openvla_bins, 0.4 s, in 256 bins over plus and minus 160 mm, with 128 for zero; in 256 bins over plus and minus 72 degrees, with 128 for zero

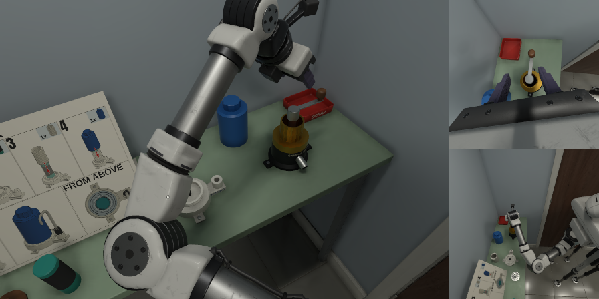R 152 -156 596, 51 18 84, 69 50 -52, 58. Camera 601, -7 -68 -73

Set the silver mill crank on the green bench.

132 147 150 128 127 127 125
